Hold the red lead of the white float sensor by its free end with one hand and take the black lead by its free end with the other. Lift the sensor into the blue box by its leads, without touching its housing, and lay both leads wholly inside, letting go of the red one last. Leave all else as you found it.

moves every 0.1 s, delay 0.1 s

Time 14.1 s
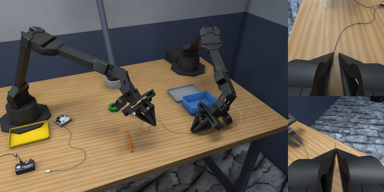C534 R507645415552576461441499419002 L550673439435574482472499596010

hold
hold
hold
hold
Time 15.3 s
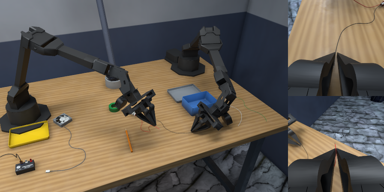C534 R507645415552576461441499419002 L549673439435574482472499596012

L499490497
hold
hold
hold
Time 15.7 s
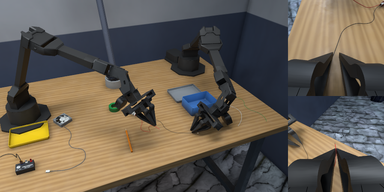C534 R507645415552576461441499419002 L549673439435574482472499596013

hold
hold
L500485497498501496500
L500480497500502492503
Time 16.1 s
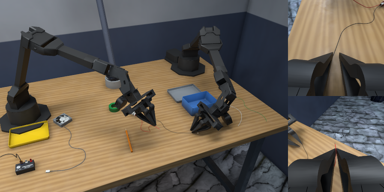C534 R507645415552576461441499419002 L549673439435574482472499596013

L501472497501504486500
L502464496501506482504
L502462494501508479500
L501465493501509478506
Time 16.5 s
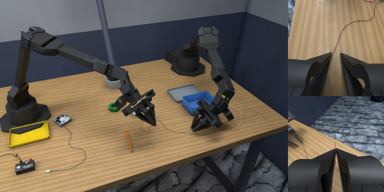C534 R507645415552576461441499419002 L550669440448585489477498597018

L501474495501509477500
L500485497501510478507
L500491497501511478500
L500494497501511480500
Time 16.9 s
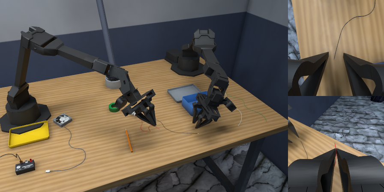C534 R507645415552576461441499419002 L551664439469595496487500599031

L499496498500509484500
L499496498499506489500
L499494498498504493500
L499493498498503497503
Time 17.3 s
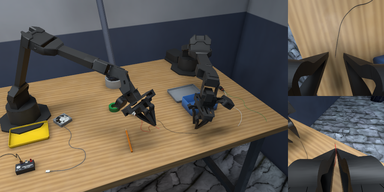C534 R507645415552576461441499419002 L551665439483599499494500600031

hold
hold
hold
hold
L499498499499501496497
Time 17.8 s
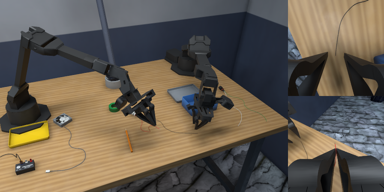C534 R507645415552576461441499419002 L551665439484599499496500600034

L499506500499502493493
L498513501499503491500
L497517502498503491496
L497516501498502493500
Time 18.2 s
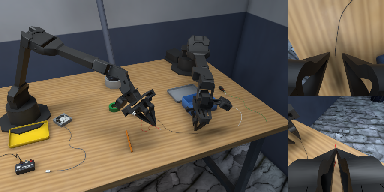C534 R507645415552576461441499419002 L552671439492600501498499600023

L498510499497502495495
L499503497
L500504497497501498496
L500507497
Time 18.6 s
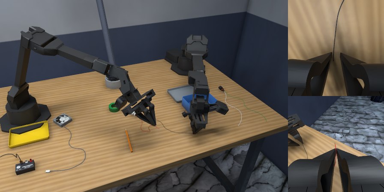C534 R507645415552576461441499419002 L551675440496600500499500600015

L500510497
hold
L500511498
hold
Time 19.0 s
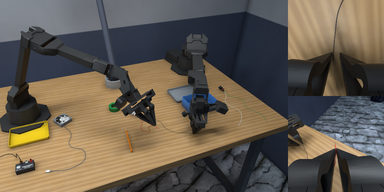C534 R507645415552576461441499419002 L551675440496600499500501600015

hold
L500511498500500500485
hold
hold
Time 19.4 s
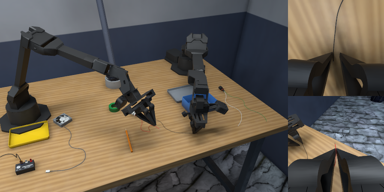C534 R507645415552576461441499419002 L551675440496600500500500600006

L500511496499499500500
hold
hold
hold
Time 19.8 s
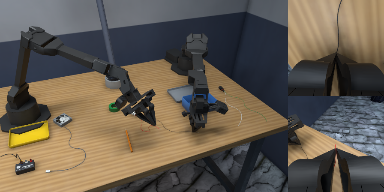C534 R507645415552576461441499419002 L551675440496600500500500600000

hold
hold
L500510496
L500505496
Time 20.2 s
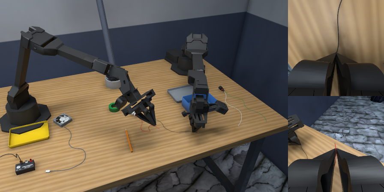C534 R507645415552576461441499419002 L551675440496600500500500600000

L500498497499499501500
L500486497499499502500
L500472499499498504500
L497460501498496508500
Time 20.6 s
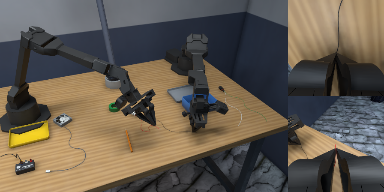C534 R507645415552576461441499419002 L551674441495600501500499600000

L496452502497493511500
L494446501495490512500
L494443500494489512500
L495450499494491509500
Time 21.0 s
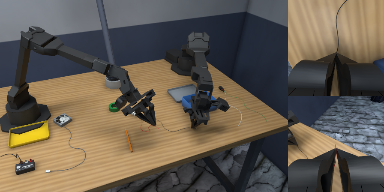C534 R507645415552576461441499419002 L549668442484599502491497600000

L497458497494493507500
hold
hold
hold
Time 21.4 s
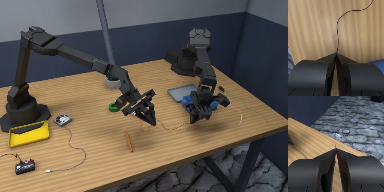C534 R507645415552576461441499419002 L548665443478598501486496599000

hold
R500475501 L500468497493497502500
R498474501 L499466498493495503500
R494471501 L497461499492490505500
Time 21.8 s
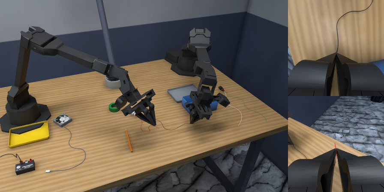C534 R507645415552576461441499419002 L548665443477597500484496599000

R490467501499499495500 L494456501492487508500
R484462502 L491450504491484511500
R479460502499498495500 L488445507490483513500
R473457504 L486439511489484515500
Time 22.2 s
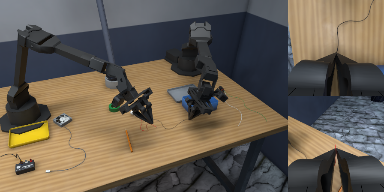C534 R503643416552576461442499419002 L545659445469595494470496595000

R468456506499498495500 L484435514488486516500
R464456508499497495500 L484433516487488518500
R461457510500497496500 L483432518486489518500
R456459514500496496500 L480431521485489519500
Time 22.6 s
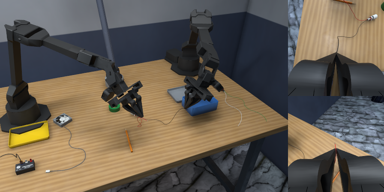C534 R493636419553576463444499417002 L540647450455587482458496590000

R450461520500496497500 L475429525485489517500
R444464527500496498500 L469428528487489514500
R441469534501496498500 L463429530489489509500
R441477542501495498500 L458434532492489505500
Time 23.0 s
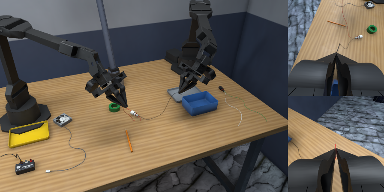C534 R478629426554577466447499415002 L532632458446578468447497585000

R442484546500495499500 L455441532493490503500
R444491548500495499500 L456449531494490501500
R446494547500496499500 L458456528494491500500
R453496543500496499500 L462462525495492500500
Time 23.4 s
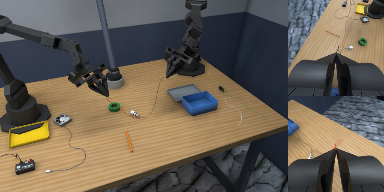C534 R460628440554578470451500413002 L519621467449577461437498578000

R462497537 L467467522495494500500
R472498528500497498500 L475471517495496501500
R481497520 L482475513
R488496512 L490478509495499501500
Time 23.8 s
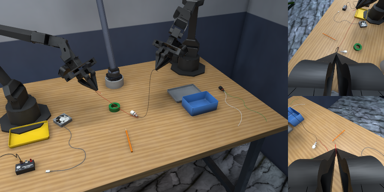C534 R451629450555579472454500411002 L510617471452577458433499574000

R493495506499499498500
hold
hold
hold
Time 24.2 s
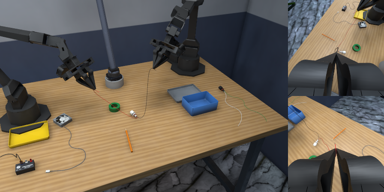C534 R449630451555579472454500411002 L509617472453577457432499574000

hold
hold
hold
hold
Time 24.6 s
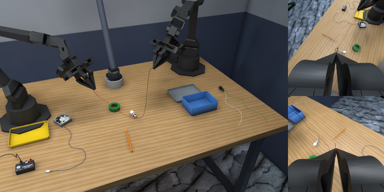C534 R449630451555579472454500411002 L509617472453577457432499574000

hold
hold
hold
R498490500 L499478503
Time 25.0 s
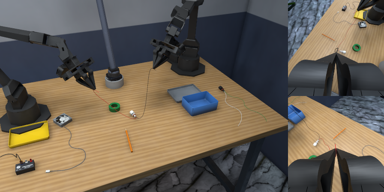C534 R449630451555579472454499411002 L509617472453577457432499574000

R498486501 L499474504
R496479501 L499467505
R496470501 L498458506
R495459501 L498448507
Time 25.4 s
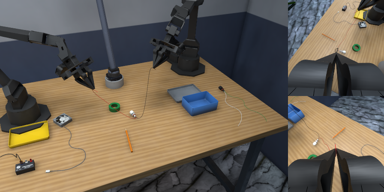C534 R448628451553579471454498411002 L508615472453577458432499573000

R494452502 L498441508495501502500
R495448504501499496500 L501437509
R497446505 L504435510
R501446505501498497500 L510435511495499502500
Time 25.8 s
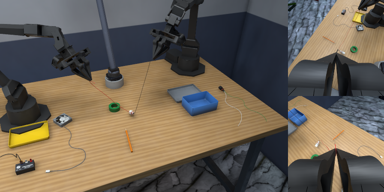C534 R446616452554579472455499411002 L508603474453577458433499574000

R506446505500498496500 L517435512495498502500
R514448505500497496500 L525437514495496501500
R522453506500497497500 L532440516495495501500
R532461509500496498500 L539446516495493501500
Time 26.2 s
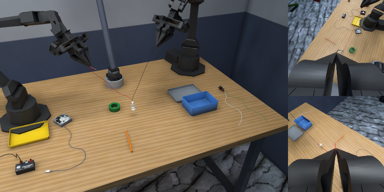C534 R449602454556578473457500410002 L513590476454578457431499572000

R539469511500496498500 L546453516496491501500
R548478512499496497500 L553462516496489501500
R555485511499496497500 L559470516496487501500
R562490512499496497500 L564476516496485501500
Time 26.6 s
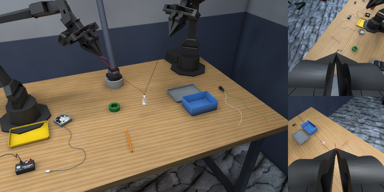C534 R462595457558577475460500408002 L528582478459578452424499565000

R568493513499496496500 L567483517497484500500
R570495514499496496500 L569486518497483500500
R571496515 L570487520497482500500
R570494513499497496500 L570487520497481500500
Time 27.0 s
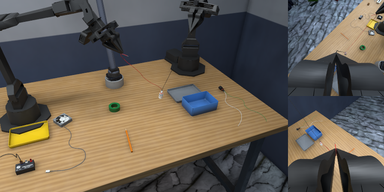C534 R486595461561576476464500407002 L551581482470578445412499548000

R569492512499497496500 L569486520497481500500
R565491510499497496500 L565487518498482500500
R561492509 L560488516498483500500
R555493509500498497500 L553490516497484500500
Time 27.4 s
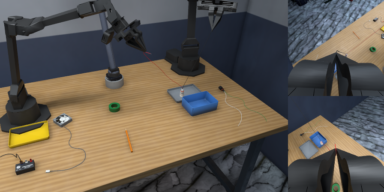C534 R506594464563574477467499406002 L572581485481578441404499529000

R549494508500498497500 L548490515497485500500
R542494507499498495500 L540490514497487499500
R535494506499499493500 L534490512497489499500
R527493506498499492500 L526491510497491499500
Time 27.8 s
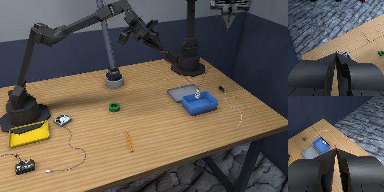C534 R519595466566572478468500405002 L585581488489578439401499517000

R520492505498499492500 L520491509496493499500
R514490504498499492500 L513490509496495499500
L508488508
R504489502
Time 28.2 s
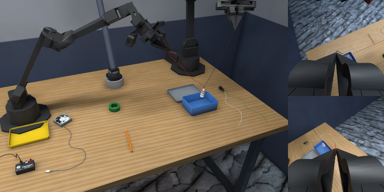C534 R523596467569569477469500405002 L589581488492578438401499512000

hold
hold
L498488506
hold
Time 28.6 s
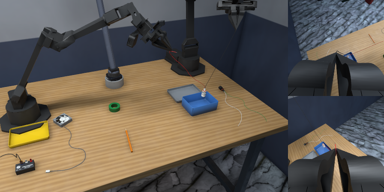C534 R524596467569568477469500405002 L590581489492578438401499511000

hold
hold
L498488506
hold
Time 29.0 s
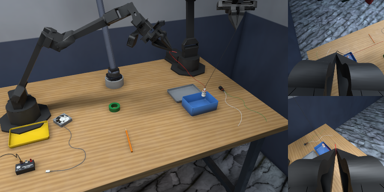C534 R524596467569568477469500405002 L590581489492578438401499511000

hold
hold
R501494501500500498500 L499492507
R502499501500500499500 L500497507497499499500
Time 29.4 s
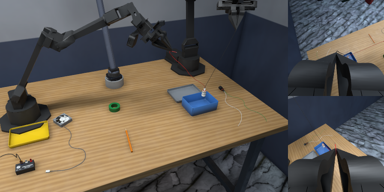C534 R524596467569568477469500405002 L590582489492578438401499511000

R506508502501500500500 L503507508497498499500
R510516502501500501500 L506516508497497499500
R517521503501499500500 L512520509496495499500
R523521503500499497500 L518520509496493499500
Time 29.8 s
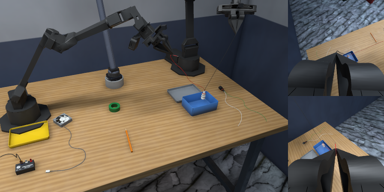C534 R526602468567570477469499405002 L592589490493579438400498509000

R526517503499499493500 L522515509496492498500
R525512503498500491500 L523511509496492498500
R522509503498500491500 L521508508496493498500
R518512504 L518508507497494499500
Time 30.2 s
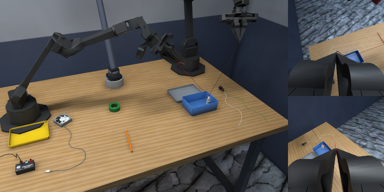C534 R534609468571566477469500405002 L599596491498578438400499501000

R515516503 L514511507
R512519501 L510515506497497499500
R505521498500500498500 L500520504497500498500
R495525495500500499500 L488523502496502498500
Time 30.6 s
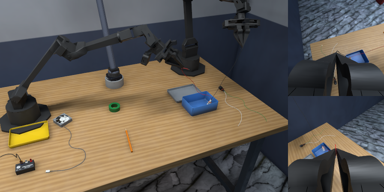C534 R538618469572565477469500405002 L603604492500579438400498498000

R483522491501501500500 L472520502496505498500
R472502487501502499500 L459514501496508499500
R466484484502502497500 L452507500497510499500
R462478483502502497500 L451502498497512499500
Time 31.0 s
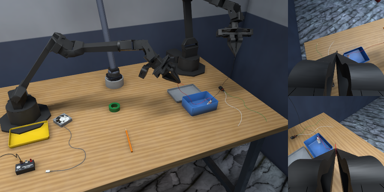C534 R532633467567570476468498405002 L593613492496578438400498504000

R461478483502502498500 L450500497497513499500
R461479484502503499500 L451499496497514498500
R465479485502503499500 L454498497496515498500
R470478487501502498500 L460496499496514499500
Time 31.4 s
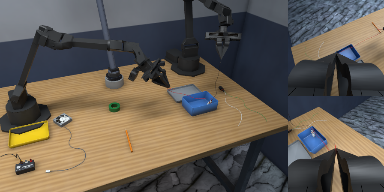C534 R521636462563574476466499406002 L579616491487579439402499519000

R477477490501502497500 L469493501496511499500
R484476493501501497500 L478492502497508500500
L486491502
R495474497
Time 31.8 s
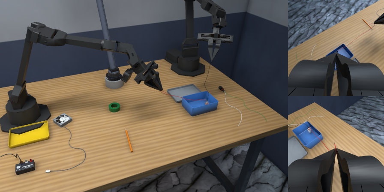C534 R515637460561575475464498407002 L571616490481578440404499528000

L495491502
hold
hold
hold
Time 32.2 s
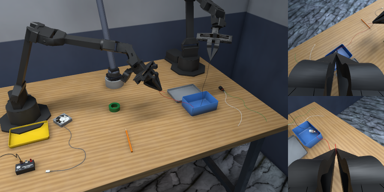C534 R515637460561576475464498407002 L571616490481578441404499529000

hold
hold
hold
hold
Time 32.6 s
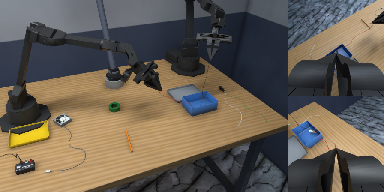C534 R515637460561576475464498407002 L571616490481578441404499529000

hold
hold
hold
hold
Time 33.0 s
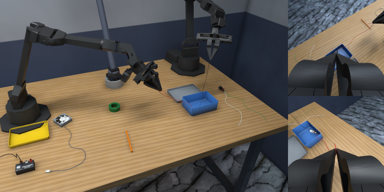C534 R515637460561576475464498407002 L570616490481578441404499529000

hold
hold
hold
hold
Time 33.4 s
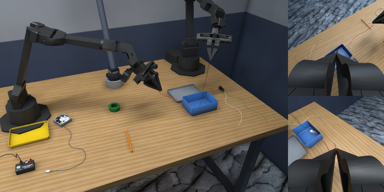C534 R515637460561576475464498407002 L570616490481578441404499529000

hold
hold
L495494502497502499500
L491499503497503499500
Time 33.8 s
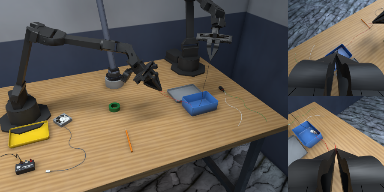C534 R515637460561576475464498407002 L570616491481578441404499529000

L483510505497505499500
L478521508497506500500
L483532512
L493540515497501500500
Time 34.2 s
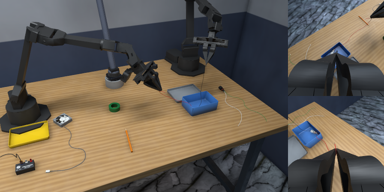C534 R515637460561576475464498407002 L565625492478579442406499535000

L509544513498496499500
L522544506500492499500
L530543493502490498500
L531545480505491498500
